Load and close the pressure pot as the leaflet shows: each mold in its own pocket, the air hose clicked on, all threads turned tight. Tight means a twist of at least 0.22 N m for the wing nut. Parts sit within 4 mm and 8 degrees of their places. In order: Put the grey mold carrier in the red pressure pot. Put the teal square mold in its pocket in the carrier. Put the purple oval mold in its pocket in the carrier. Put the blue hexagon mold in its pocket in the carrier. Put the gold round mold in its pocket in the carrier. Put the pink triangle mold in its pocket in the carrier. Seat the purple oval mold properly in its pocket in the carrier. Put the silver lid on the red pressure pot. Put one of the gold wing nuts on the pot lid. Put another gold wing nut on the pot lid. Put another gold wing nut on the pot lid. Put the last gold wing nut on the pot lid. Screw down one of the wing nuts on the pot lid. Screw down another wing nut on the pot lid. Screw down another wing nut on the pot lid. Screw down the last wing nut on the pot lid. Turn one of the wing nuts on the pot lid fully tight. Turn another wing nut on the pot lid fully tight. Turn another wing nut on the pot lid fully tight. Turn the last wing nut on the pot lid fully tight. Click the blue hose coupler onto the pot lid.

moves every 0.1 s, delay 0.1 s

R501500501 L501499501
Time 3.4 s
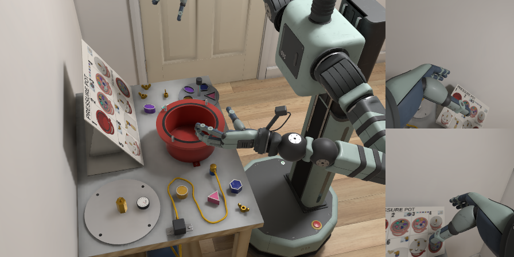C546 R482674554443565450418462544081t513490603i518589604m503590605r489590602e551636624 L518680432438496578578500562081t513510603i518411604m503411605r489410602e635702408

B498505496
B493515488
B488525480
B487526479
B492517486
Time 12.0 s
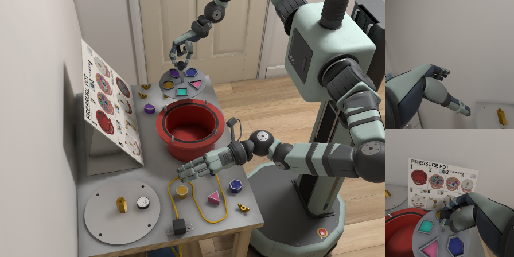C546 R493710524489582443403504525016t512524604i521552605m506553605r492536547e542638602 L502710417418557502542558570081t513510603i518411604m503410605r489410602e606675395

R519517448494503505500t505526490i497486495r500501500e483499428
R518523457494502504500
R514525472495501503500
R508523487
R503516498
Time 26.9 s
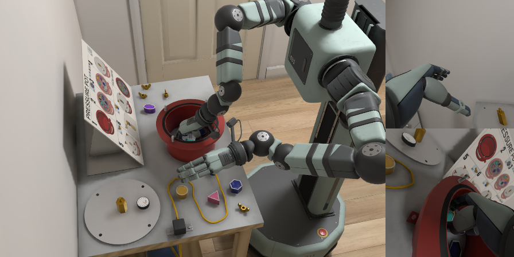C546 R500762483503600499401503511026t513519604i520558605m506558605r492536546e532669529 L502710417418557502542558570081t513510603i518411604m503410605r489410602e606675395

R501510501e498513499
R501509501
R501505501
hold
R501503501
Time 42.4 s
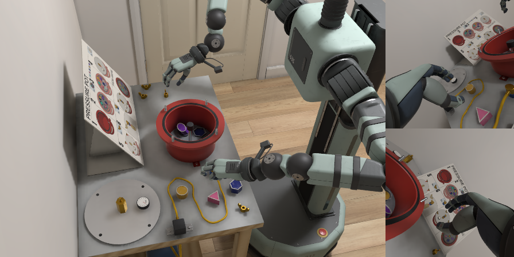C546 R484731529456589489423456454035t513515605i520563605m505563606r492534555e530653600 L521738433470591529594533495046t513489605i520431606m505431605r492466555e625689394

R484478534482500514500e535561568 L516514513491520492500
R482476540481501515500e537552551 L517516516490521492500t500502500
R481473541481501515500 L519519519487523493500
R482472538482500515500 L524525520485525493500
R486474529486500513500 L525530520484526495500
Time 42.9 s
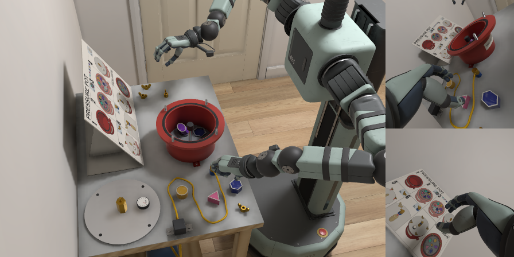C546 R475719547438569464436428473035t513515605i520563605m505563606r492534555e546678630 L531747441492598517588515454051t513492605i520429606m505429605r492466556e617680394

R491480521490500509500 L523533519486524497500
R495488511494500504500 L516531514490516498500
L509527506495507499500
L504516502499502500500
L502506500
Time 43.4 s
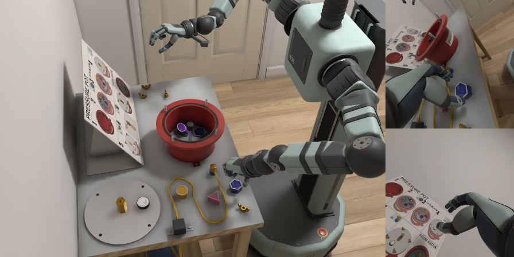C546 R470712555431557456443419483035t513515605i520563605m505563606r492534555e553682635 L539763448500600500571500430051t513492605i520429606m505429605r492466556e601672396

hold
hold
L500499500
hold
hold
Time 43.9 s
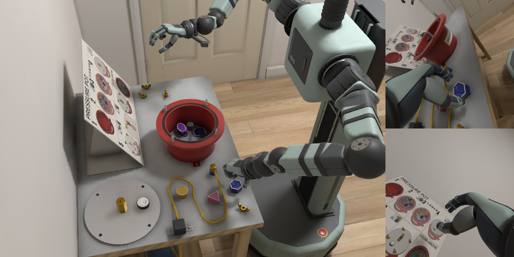C546 R471712554431557456444419483035t513515605i520563605m505563606r492534555e553682635 L539763448500600500571500430051t513492605i520429606m505429605r492466556e601673396

R501500499
hold
hold
hold
L500507499t500497500i500502500m500503500
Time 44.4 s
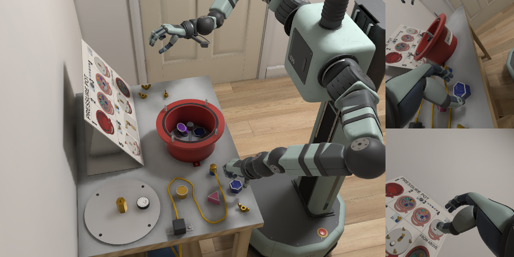C546 R471712554431557456444419483035t513515605i520563605m505563606r492534555e552682635 L539763448500600500571500430051t513492605i520429606m505429605r492466556e601673396

L499514499t500495500i500504500m500505500
L499517499499500500500i500504500m500505500
L500514499t500496500i500505500m500505500
R501499500 L501509500t500496500i500505500m500505500
L501503500t500496500i500505500m500505500
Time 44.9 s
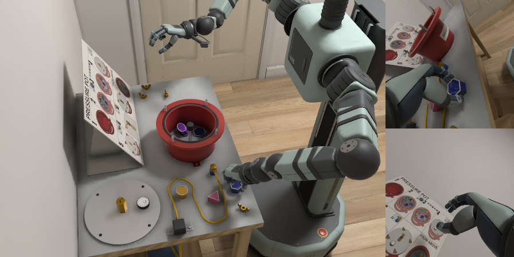C546 R470712554431557456443419483035t513515605i520563605m505563606r492534555e552682635 L538770447500600499571500430040t513487605i520434606m505435605r492466556e596675396

Lt500496500i500506500m500505500
Lt500496500i500506500m500505500
Lt500501500i500506500m500500499
Lt500495499i500502499m500502499r500500499
L501497500t501489498i499503499m500504499r500500497
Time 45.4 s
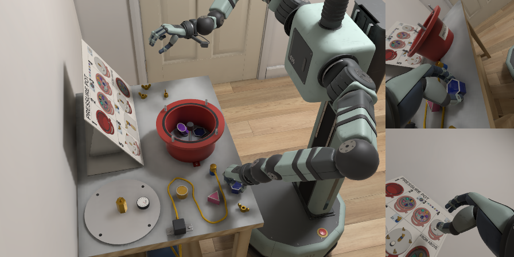C546 R471712554431557456443419483035t513515605i520563605m505563606r492534555e552682635 L538771447500600499571500430034t513487605i520440606m505439605r492466556e596675396

L501487501t501484497i499504499m500506499
L500474503m500506498
L496458509500499500500i500508499m500508498r500500498e511485500
L493448516r500500498e506479503
L491443521500499500500r500500498
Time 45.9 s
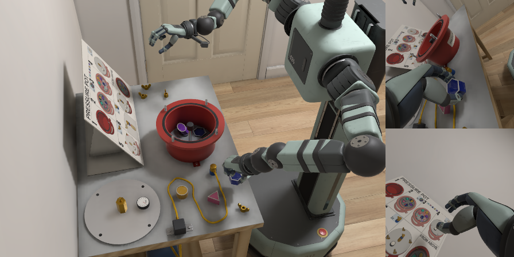C546 R471712554431557456444419483035t513515605i520563605m505563606r492534555e552681635 L537758449500600500572500430032t513484604i520440606m506440605r492466552e600671396

L489444525500499500500
L486448532r500500498
L483454538500499500500
L479467546500498500500
L476479552r500499498
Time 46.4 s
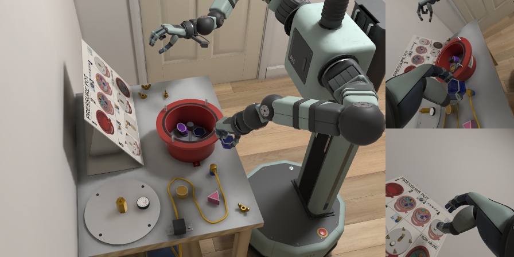C546 R471712554431557456444419483035t513515605i520563605m505563606r492534555e552681635 L529731465500600499573500431032t513484604i521440606m506440605r492466550e594654403

L475491556501498500500
L474497557e450488545
L474504557e452496547
L475510554500499501500t502486497r500499499e455503549
L480521544
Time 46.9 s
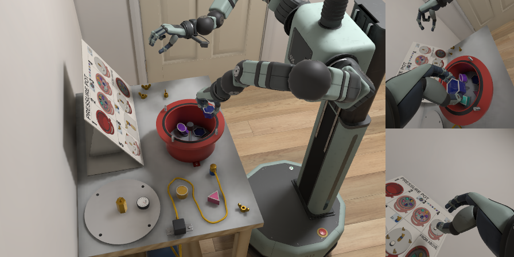C546 R470712554431557456443419483035t513515605i520563605m505563606r492534555e552681635 L515729495500600500574500433032t513484604i521440606m506440605r492465548e569643426

L486531533500499500500
L493539517
L498541505
L501534499
L502525498
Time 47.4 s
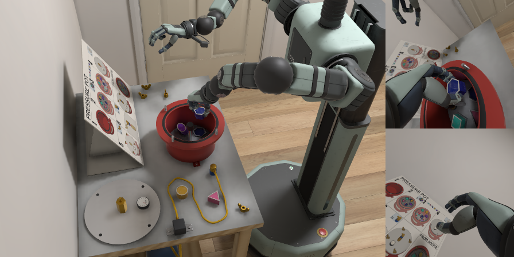C546 R470712554431557456443419483035t513515605i520563605m505563606r492534555e552681635 L509747507501600500575499434032t513484604i521440606m506440605r492464547e553653441

L502513499
hold
L501500499
hold
L501501499
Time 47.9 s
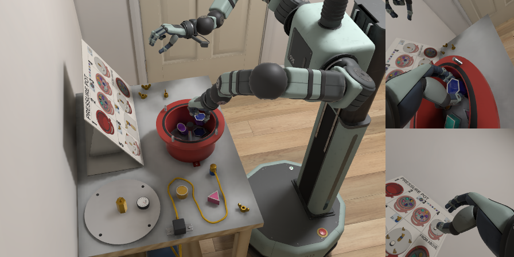C546 R471712554431557456443419483035t513515605i520563605m505563606r492534555e552681635 L509752507500600500575500434032t513484604i521440606m506440605r492464547e550657441

L500509499500500502500
L500518500500499503500
L500525500
L501525500500500501500e492523501
L501520499
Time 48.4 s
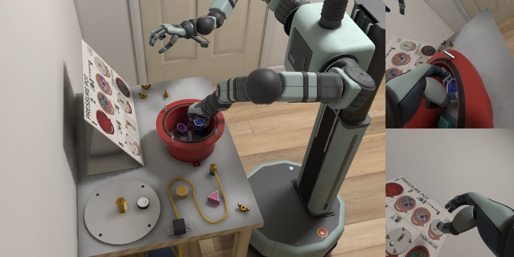C546 R471712554431557456443419483035t513515605i520563605m505563606r492534555e552681635 L509760507498600500576501435032t513484604i521440606m506440605r492464547e548662442

L501513499
L501509499
L502507499
L502504500
L503502501
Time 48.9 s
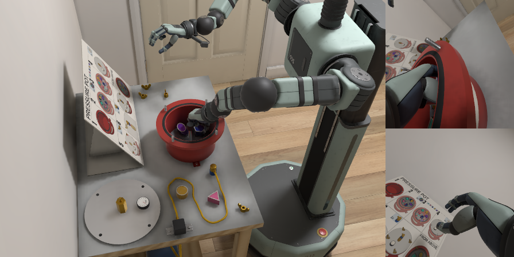C546 R471712554431557456443419483035t513515605i520563605m505563606r492534555e552681635 L509767507497600500575502434032t513484604i521440606m506440605r492464547e546669442

hold
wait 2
L503500500t500493499i499504499m500504499
Lt500499500i500500501m500501500
Lt500501500i500499500m500499500
hold
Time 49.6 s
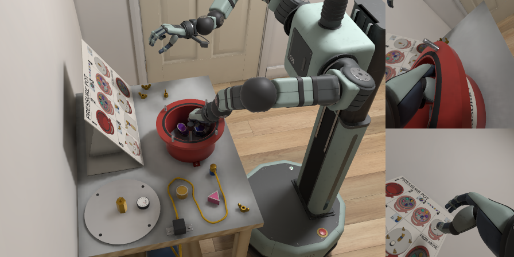C546 R471712554431557456443419483035t513515605i520563605m505563606r492534555e552681635 L509767507497600500575502434034t513486605i520439606m506439606r492464547e546669443

Lt500501500i500499499m500499500
Li500499500m500499500
L501499499t501505500i500495500m500495500
Lt500505500i500493500m500494500r500501504
Lt500503500i500495500r500502505
Lt499500500r500502506
Lt499498500r500501505
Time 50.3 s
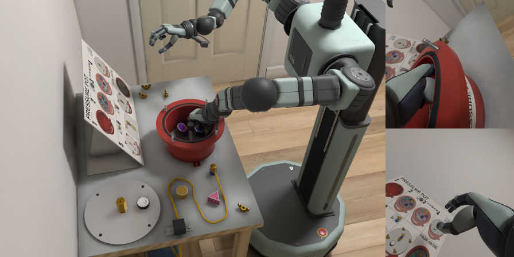C546 R471712554431557456443419483035t513515605i520563605m505563606r492534555e552681635 L510767507498600500575502434045t513490605i520432606m506433606r492465550e546669443

L500499499i499501500
Lt500499500i499501499
L501499499
hold
hold
L501487499t500503500i500496500m499497499
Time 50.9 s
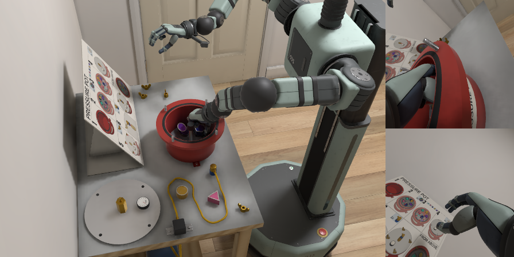C546 R471712554431557456443419483035t513515605i520563605m505563606r492534555e552681635 L509767507497600500575502434043t512489604i520433605m506432606r492466555e546669442

L501473499t500505500i500495500m499496499
L501457500m500496500
L501448498
L499444491499502500500e522463487
L496448480499504501500
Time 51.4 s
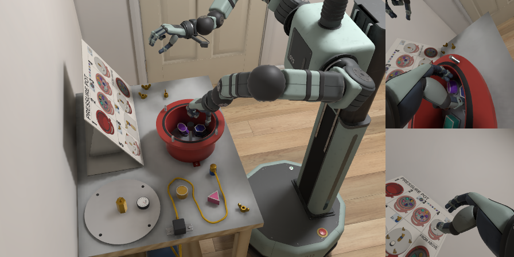C546 R471712554431557456443419483035t513515605i520563605m505563606r492534555e552681635 L509751507497600500575502434052t512493605i520428605m505428605r492466555e551657441

L492462463498506502500
L489477449497509503500
L487489442496511503500
L487496440496513504500
L487500440496513505500
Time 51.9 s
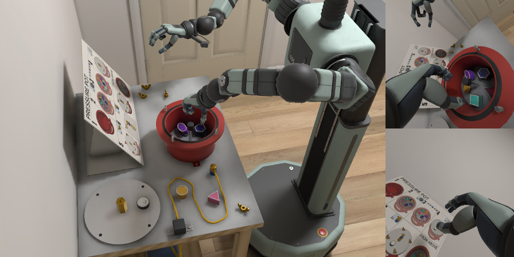C546 R471712554431557456444419483035t513515605i520563605m505563606r492534555e552681635 L505734487493600496566501425053t512493604i520428605m506428605r492466555e565648427

L488504441496513505500
L489512443497513504500e509518479
L490523446497513504500
L491535452497512504500
L492542459497510505500
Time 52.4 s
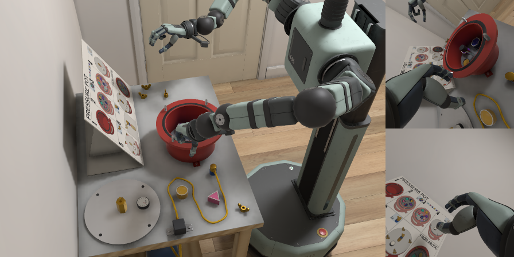C546 R471712554431557456444419483035t513515605i520563605m505563606r492534555e552681635 L498739457484598492547501412053t512493604i520428605m506428605r492466555e572655414

L495544469498508504500
L497541478499506503500
L499533487499504502500
L500524494
L501512499
